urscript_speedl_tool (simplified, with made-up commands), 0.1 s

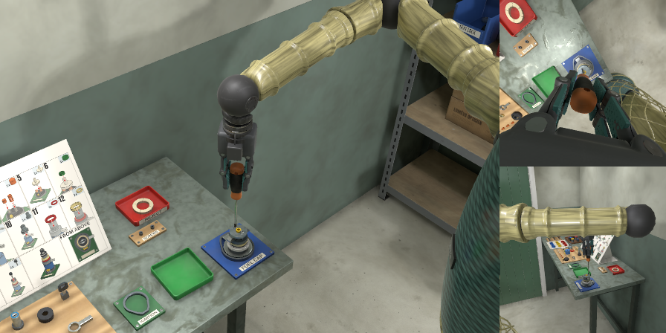R 8 957 1095, 1 100 3, 99 -1 -13, 31. Camera 1201, 3 64 76, 100 -4 0

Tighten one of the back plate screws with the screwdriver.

speedl(in_tool([0.001, 0.000, -0.030, 0.02, 0.01, -0.52]), a=5)
rq_move(205)
